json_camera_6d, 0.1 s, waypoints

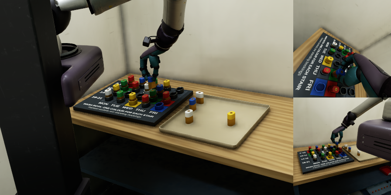R 17 -76 1472, 9 92 38, -69 -22 69, 15, tips 15 32 124, 24 62 125, 6 63 125, -10 43 56, -22 42 51. Camera 629, -9 -92 -39
{"arm": {"position": [0.017, -0.076, 1.472], "rotation": [-0.721, 0.322, -0.614, -0.688, -0.223, 0.691], "gripper": 0.015, "thumb": [0.015, 0.032, 0.124], "index": [0.024, 0.062, 0.125], "middle": [0.006, 0.063, 0.125], "ring": [-0.010, 0.043, 0.056], "little": [-0.022, 0.042, 0.051]}}

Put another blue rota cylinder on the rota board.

{"arm": {"position": [-0.003, -0.084, 1.495], "rotation": [-0.624, 0.353, -0.697, -0.776, -0.177, 0.605], "gripper": 0.000, "thumb": [0.016, 0.043, 0.121], "index": [0.023, 0.056, 0.123], "middle": [0.006, 0.058, 0.123], "ring": [-0.010, 0.042, 0.057], "little": [-0.021, 0.041, 0.051]}}
